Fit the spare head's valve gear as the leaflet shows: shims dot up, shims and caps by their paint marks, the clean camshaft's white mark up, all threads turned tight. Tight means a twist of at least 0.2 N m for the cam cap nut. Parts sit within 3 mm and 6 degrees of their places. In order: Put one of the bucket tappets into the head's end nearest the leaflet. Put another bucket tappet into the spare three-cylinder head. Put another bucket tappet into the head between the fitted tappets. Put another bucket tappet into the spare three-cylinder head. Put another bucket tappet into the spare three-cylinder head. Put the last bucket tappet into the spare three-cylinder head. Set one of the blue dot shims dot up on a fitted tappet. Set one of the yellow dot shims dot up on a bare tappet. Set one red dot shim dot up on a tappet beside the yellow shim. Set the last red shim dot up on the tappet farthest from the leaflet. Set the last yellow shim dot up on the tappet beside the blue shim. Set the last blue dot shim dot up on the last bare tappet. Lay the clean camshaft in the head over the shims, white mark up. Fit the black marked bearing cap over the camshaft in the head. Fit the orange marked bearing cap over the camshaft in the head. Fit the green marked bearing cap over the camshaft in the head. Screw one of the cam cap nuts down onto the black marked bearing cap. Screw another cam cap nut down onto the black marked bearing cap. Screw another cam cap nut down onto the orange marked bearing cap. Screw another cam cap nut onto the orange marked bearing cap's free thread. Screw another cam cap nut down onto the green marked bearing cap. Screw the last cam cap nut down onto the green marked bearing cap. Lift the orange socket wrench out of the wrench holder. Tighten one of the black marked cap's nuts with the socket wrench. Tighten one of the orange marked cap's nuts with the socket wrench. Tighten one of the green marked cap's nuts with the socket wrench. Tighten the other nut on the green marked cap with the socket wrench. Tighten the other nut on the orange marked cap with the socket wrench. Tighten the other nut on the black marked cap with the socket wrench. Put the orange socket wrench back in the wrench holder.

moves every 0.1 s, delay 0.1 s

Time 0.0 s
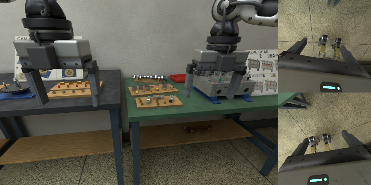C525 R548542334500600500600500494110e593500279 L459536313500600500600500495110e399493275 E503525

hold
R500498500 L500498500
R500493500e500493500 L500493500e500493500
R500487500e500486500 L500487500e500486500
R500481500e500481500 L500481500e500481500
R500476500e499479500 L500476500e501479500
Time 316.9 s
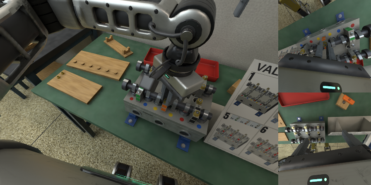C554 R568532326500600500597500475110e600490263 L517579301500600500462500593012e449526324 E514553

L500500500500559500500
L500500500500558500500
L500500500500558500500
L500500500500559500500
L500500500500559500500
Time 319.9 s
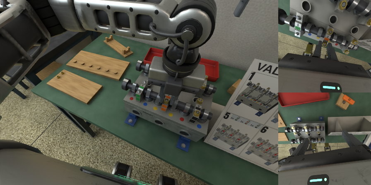C554 R568532326500600500597500475110e600490263 L517578301500600500598500482019e449527324 E514553

L500499500500441499500
L500500500500441499500
L500500500500441500500
L500500500500441500500
L500500500500441500500
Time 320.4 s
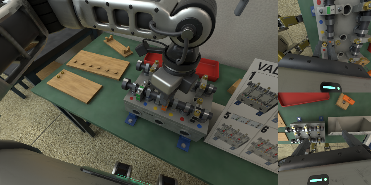C554 R568532326500600500597500475110e600490263 L517578301500600500562500579019e449526324 E514553

L500500500500442500500
L500500500500442500500
L500500500500441500500
L500500500500441500500
L500500500500441500500
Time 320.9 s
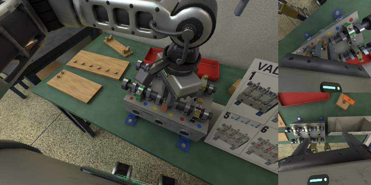C554 R567532326500600500597500475110e600490263 L517578301500600500459500591019e449525324 E514553

L500500500500441499500
L500500500500442499500
L500500500500442500500
L500500500500441500500
L500500500500445500500
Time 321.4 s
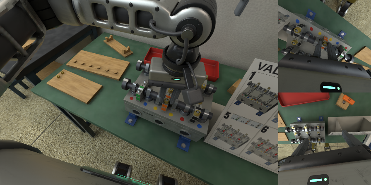C554 R568532326500600500597500475110e600490263 L518578301500600500400500506019e449524324 E514553

L500500500500465500500
L500500500
hold
hold
L500500500500500500489
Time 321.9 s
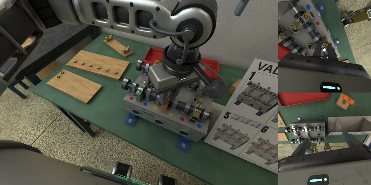C554 R568532326500600500597500475110e600490263 L517578301500600500407500465019e449523324 E514553

hold
hold
hold
L500500500500513500496
L500500500500536500500
L500500500500553500500
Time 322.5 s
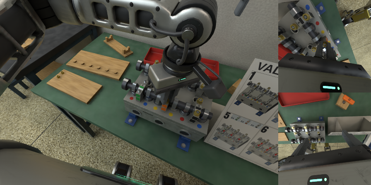C554 R568532326500600500597500475110e600490263 L517578301500600500404500471012e449523324 E514553

L500500500500558500500
L500500500500559500500
L500500500500559500500
L500500500500559500500
L500500500500558500500
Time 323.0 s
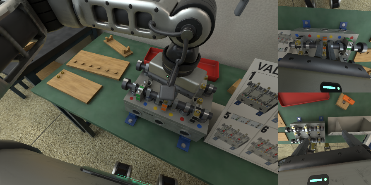C554 R568532326500600500597500475110e600490263 L517578301500600500427500568012e449525324 E514553

L500500500500558500500
L500500500500559500500
L500500500500559500500e500498500
L500500500501559500500
L500500500501559500500
